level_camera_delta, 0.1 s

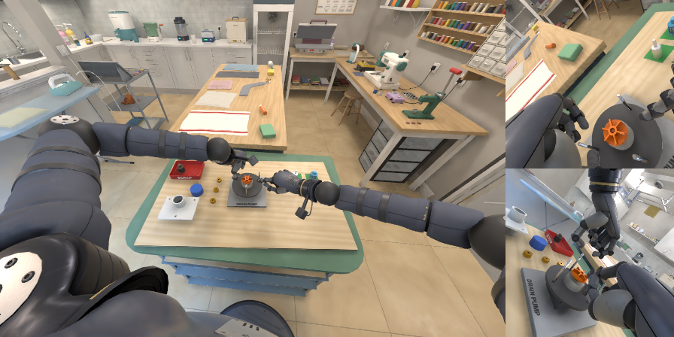R 73 535 405, -37 88 31, -67 -48 56, 0, tips 33 78 94, 28 106 124, 5 40 64, -10 37 58, -22 37 54. L -51 505 466, 0 100 -1, -33 -1 -94, 18, tips 17 -23 106, 17 -69 107, 6 -44 74, -10 -40 66, -22 -39 60. Base. Head 22 46. Camera 652, 0 72 70, 100 0 0

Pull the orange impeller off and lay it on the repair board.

R501500500500500500500t500500500i500504498m500500501r500500500l500500500 L522514507501503500490t500495498i501504498m500500499r500500498l501500498
